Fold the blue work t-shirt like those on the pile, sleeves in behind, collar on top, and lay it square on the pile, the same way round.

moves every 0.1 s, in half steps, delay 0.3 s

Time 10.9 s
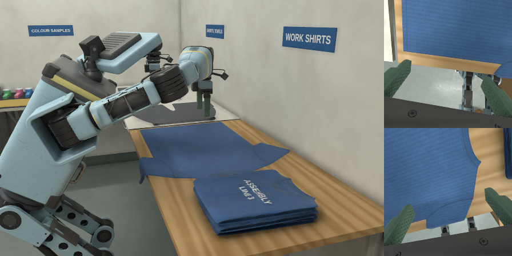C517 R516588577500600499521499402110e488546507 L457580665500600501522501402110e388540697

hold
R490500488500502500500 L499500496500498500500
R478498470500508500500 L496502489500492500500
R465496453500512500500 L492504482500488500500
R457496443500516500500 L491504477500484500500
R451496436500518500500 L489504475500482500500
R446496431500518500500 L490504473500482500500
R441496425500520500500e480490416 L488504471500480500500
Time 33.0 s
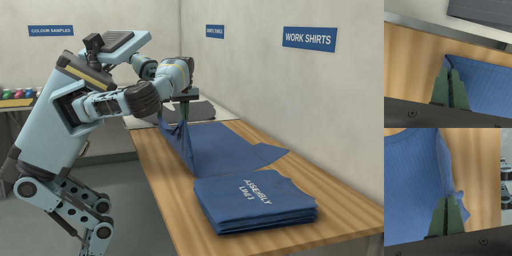C517 R497598583500600500405500469002e466559514 L457627708499600500595501531004e400542748

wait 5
R515498505 L506498501500500498500
R532496511 L511496505
R547500517 L517498506e505510503
R557506519502498498500 L519502506e509518504
R563512520 L523504507e511522505
R565516521500500500500 L523506509e512520503
R565522521 L523508509
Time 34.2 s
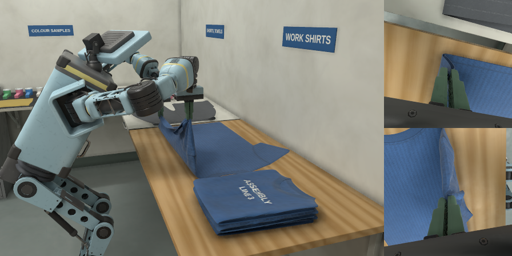C517 R505597585500600500405500469002e470559520 L460627709500600500595500531004e401543748

R563528522 L521510507
R561532520 L521512507
R558536517 L521512507e512520501
R556542517 L519516506e511528505
R551546518 L517518508e512524503
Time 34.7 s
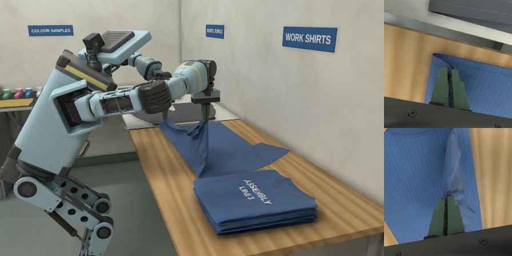C517 R522603591500600500405500469002e476561532 L466629711500600500595500531004e405547748

R547550517 L515518505e510516500
R542552514 L514518503
R536554512 L514518503
R533554509 L511518505
R529556509 L507518504
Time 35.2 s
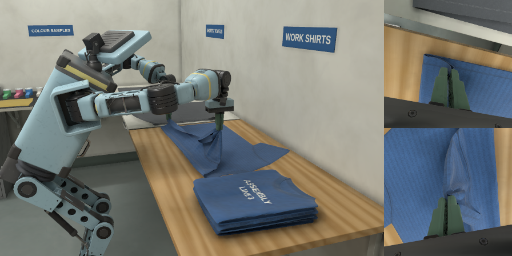C517 R535616596500600500405500469002e481567543 L471633712500600500595500531004e408553748

R523556509 L505520503e505522503
R517554506 L506520501e505528505
R513552505 L503518503e503522505
R510550502 L502516500e504512501
R507546504 L502516500e504508499
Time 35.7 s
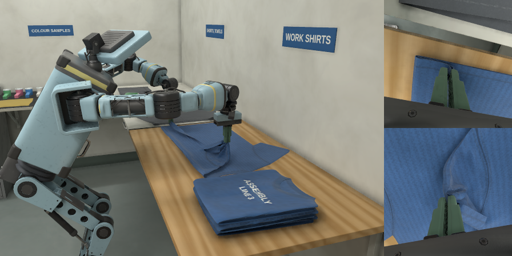C517 R543630598500600500405500469002e483574550 L473638713500600500595500531004e410557748

R504544501 L500514500e504508499
R502536500 L500512500e502506500
R500522500 Le502506500
hold
L500502502
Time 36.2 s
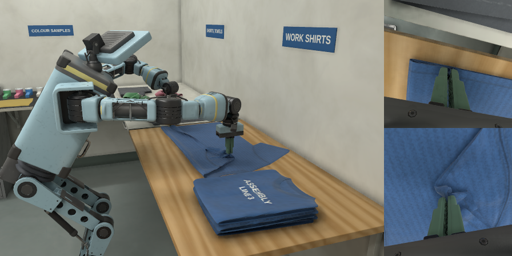C517 R545643599500600500405500469002e483580553 L474642713500600500595500531004e411560748

hold
R500498500
R493482496 L498496500
R483464494 L494488499
R468448489 L488482497
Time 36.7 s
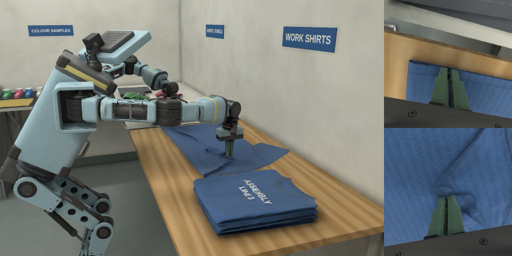C517 R545645599500600500405500469002e483580553 L474643713500600500595500531004e411560748

R456440486 L484480497
R451436483 L483478494
R448436484 L483478494
R450438485e482464453 L485478495
R450438485 L485478495
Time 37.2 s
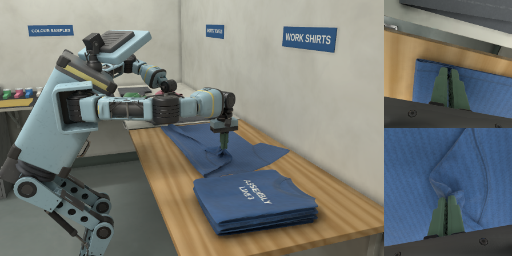C517 R536631596501600500405501469002e481573541 L471638712500600500595500531004e408557750

R451438483 L485478495
R449440482 L483480494
R449438482 L483478494e487496505
R450438485 L483478494
R450440485e481474473 L484478497
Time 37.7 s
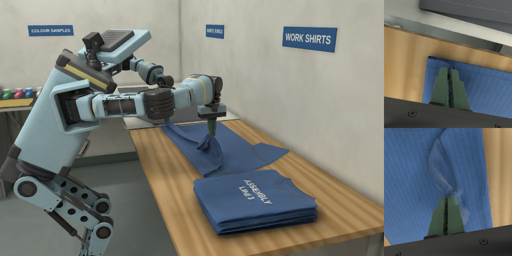C517 R523615591501600500405501469002e476565529 L466633711500600500595500531004e404553751

R451438483e479470473 L485476495
R451440483e479472475 L483478494
R451444483 L483482494
R452474485 L481496494
R457510488 L479508493
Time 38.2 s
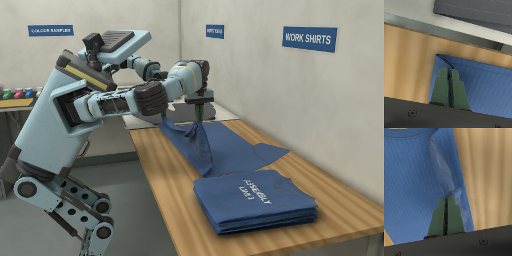C517 R509598587501600500405501469002e471559521 L462627710500600500595500531004e400551752

R460528487 L479516493
R464526488 L481514494
R481516494 L489510495
R500508500 L500504500
R517510506 L507502504
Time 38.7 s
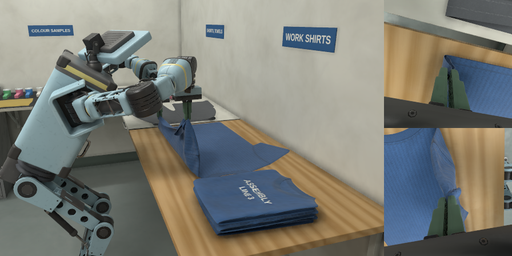C517 R498598583500600500405501469002e466560514 L456628708500600500595500531004e398551753

R527520508 L511506505
R534530512 L514510503
R538538513 L516512503
R540540513 L515512505
R540542513 L513512505
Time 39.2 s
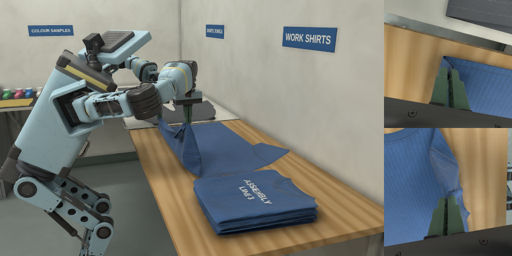C517 R502603585500600500405500469002e468562516 L458630708500600500595500531004e399552753

R540542515 L513512505
R542542514e515508524 L513514505
R542540514 L513514505
R540540513 L513512505
R538542513 L513512505e509510498
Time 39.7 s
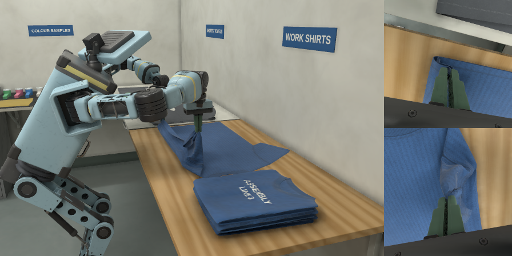C517 R513614588500600500405500469002e473566522 L462633710500600500595500531004e402553752

R540542513 L513512505e511512496
R542540514 L514512503e511510496
R542540514 L514512503e512506494
R540542513 L513512505e512506494
R540542513 L513514505e511512496
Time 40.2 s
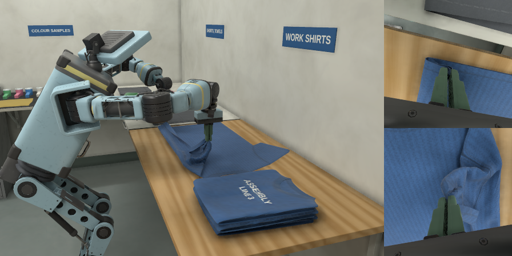C517 R524625592500600500405500469002e477570530 L466636711500600500595500531004e405556751

R540540513 L515512505
R540542513 L513514505
R540542513 L513512505
R540538513 L513512505
R532528511 L511510505
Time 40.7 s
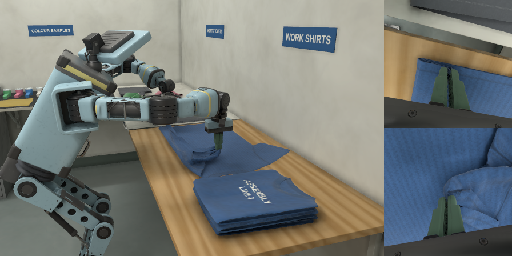C517 R534637595500600500405500469002e481575540 L469640712500600500595500531004e408558750

R526518510 L509506504
R523512507 L509504504502498500500
R521510507 L510504502
R513506505 L506504501500500500500
hold
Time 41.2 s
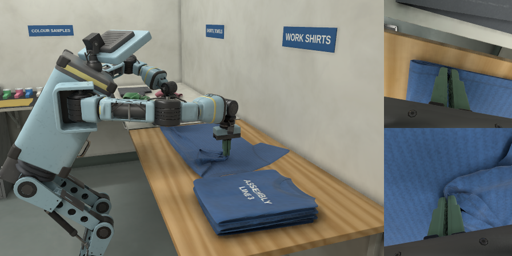C517 R543644598500600500405500468003e483579550 L472642713500600500595500531004e410559749

hold
R500500498
hold
hold
hold
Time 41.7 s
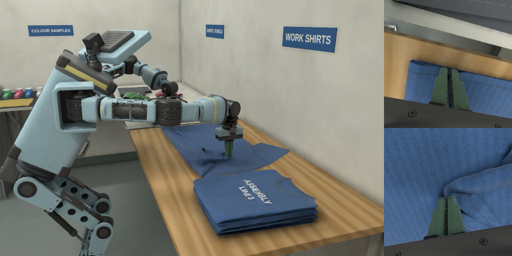C517 R544645599500600500405500468003e483580552 L473642713500600500595500531004e410559748

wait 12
R500500500500502500513 L502500500500500500511
R500498500500502500523 L502500500500500500521
R502496500 L502498500
R502496500500500500505 L504496501500500500509
R503496503 L508496502
R507498504 L513496505
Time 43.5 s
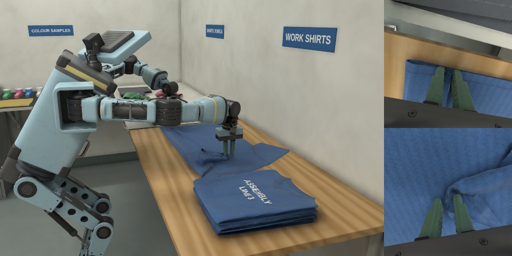C517 R544644598500600500405500469026e483580552 L473642713500600500595500531025e410559748

R515498505 L521498507
R519500506 L526500510
R519498506 L532500511
R517496506500500500503 L534496512500500500503
R513486505 L533486509
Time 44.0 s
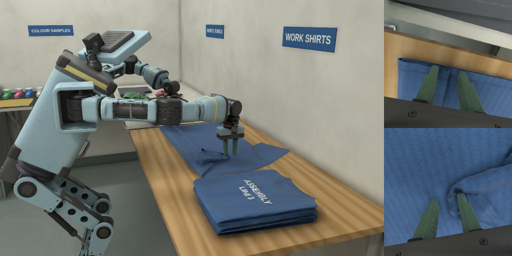C517 R547643599500600500405500469030e483580557 L477641714500600500595500531030e413560747

R509474504500500500506 L529474509500500500506
R506456501 L523458507
R502444500 L519444506e501484494
R498434498 L515434505e498492500
R495432497 L513432507e498496502
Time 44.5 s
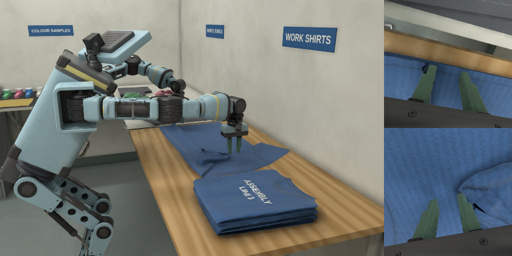C517 R550639601500600500405500470030e484578562 L485637717500600500595500531036e417559743

R492436498 L513436505e499486496
R492440498 L512442503e497480493
R491448496 L508448502e497480493
R491452496 L503452503e498490498
R492462498 L504462501
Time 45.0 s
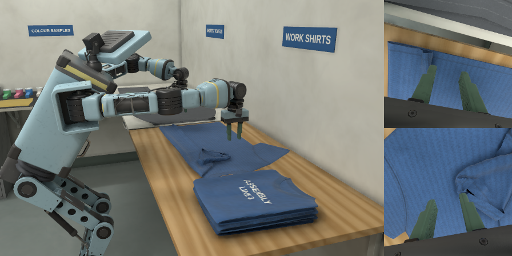C517 R550622600500600500405500470036e483569560 L489620718500600500595500531036e416555742

R494474499 L502476502
R498488500 L500486500
hold
hold
hold
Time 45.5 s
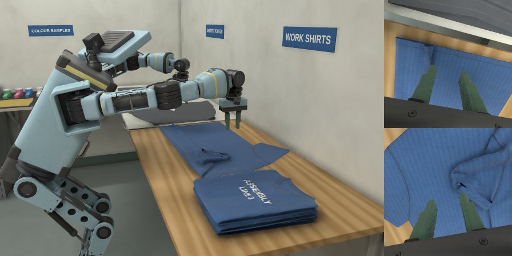C517 R548612600500600500405500470036e483565558 L490610719500600500595500531036e416553742

R500496500 L500496500
R500482500e498486502 L500484500e500492500
R500462500e497472505 L500466500500500498500e498478500
R500448500500498498500e494464507 L500450500e498472500
R498446500e494460509 L500446502e498472500
R500448500e493456511 L502448502e498472498
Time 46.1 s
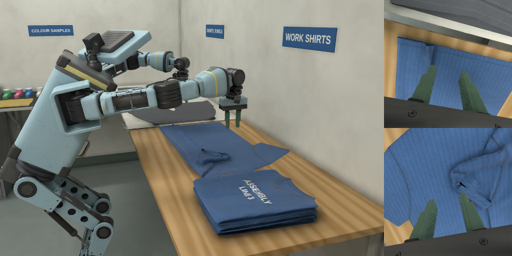C517 R548609600500600500405500470036e482562559 L490607719500600500595500531036e416550742

R502460500e495464511 L500460500e500478498
R500468500e495470511 L500468500e500486500
R500460500e493460511 L500460500e502490502
R500456500e490456516 L500456500502500498500e503508503
R500462500e492460519 L498452502e502506500
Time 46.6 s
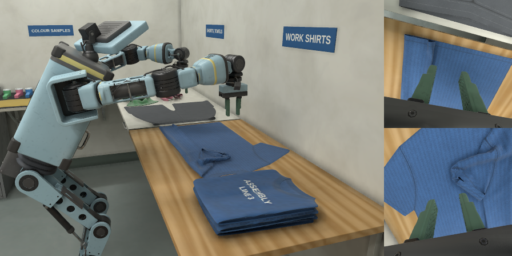C517 R548596600501600500405501469036e481552562 L490594719501600500595499531036e415544741

R500474500e492468519 L497444503501498496500e494482499
R502486500e491472521 L500450502e490464498
R500500500500502502500 L500478500500500498500
hold
L500504500
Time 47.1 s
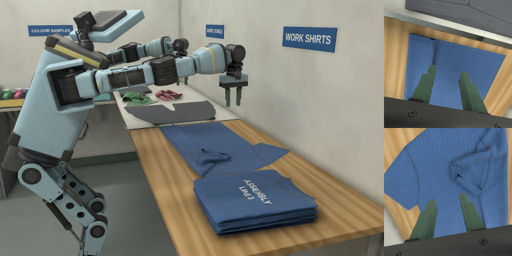C517 R548586600501600500405501469036e478541567 L490580719503600501595497532036e415540741

L500492500500500498500
hold
hold
R500498500
R498500500 L498500500 B502500500
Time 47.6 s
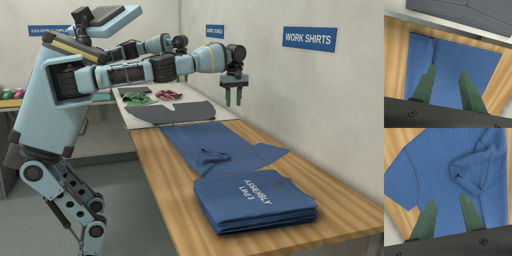C517 R548587599500600500405500470036e478542568 L489580719504600501595496532036e415540741

R494498499 L494498499 B503500500
R494500501 L492498498 B504499500
R492500498 L492500498 B504499500
R488500497 L491500496 B505499500
R486498497 L489498495 B506499500
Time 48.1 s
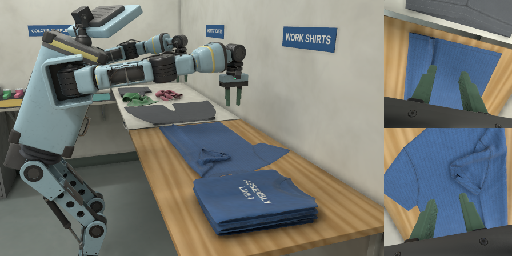C517 R548587600500600500405500470036e479542565 L489579719504600501595496532036e415540742

R484498497 L486498499 B508499501
R484500497 L484500498 B509499501
R482500496 L482500498 B509499500
R480500496 L480500496 B510499500
R479498495 L479498495 B511499500
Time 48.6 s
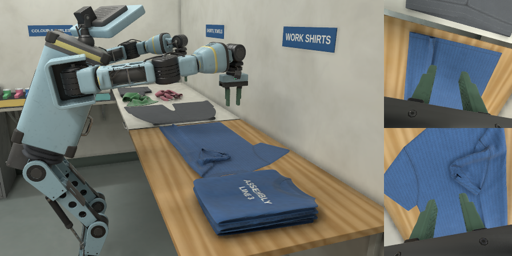C517 R548587600500600500405500470036e483542559 L489579719504600501595496532036e416540745

R476500497 L479500495 B511498500
R476500497 L477500495 B512498500
R475500494 L475498494e487506511 B513498501
R473500494 L475498494 B514498501
R470502495 L472502496 B514498501
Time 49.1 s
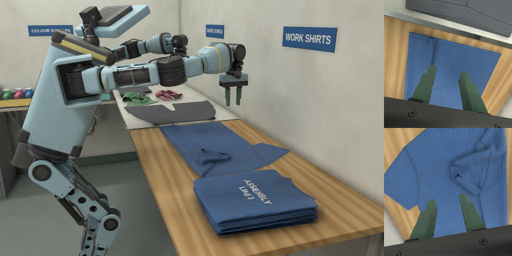C517 R547587600500600500405500469036e488543551 L489580719504600501595496532036e417539749

R471500493 L470500495 B515498500
R469498493 L471498493 B515498500
R469500493 L471498493 B515498500
R468500495 L468500495 B516498501
R469500493 L466500495e481504512 B517498501
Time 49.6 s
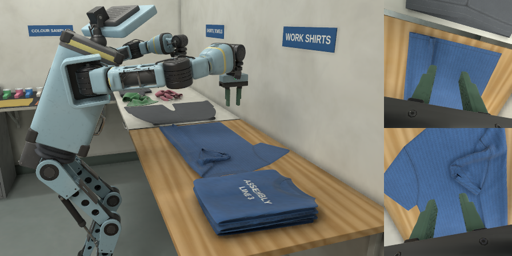C517 R548587600500600500405500469036e495543544 L489579719504600501595496532036e420540754

R466500495 L469500493e481508512 B517498501
R467500493 L469500493 B517498500
R465500492 L467498493500502500500 B517497500
R465502492 L466498495 B517497500
R465500492 L466498495 B517498501
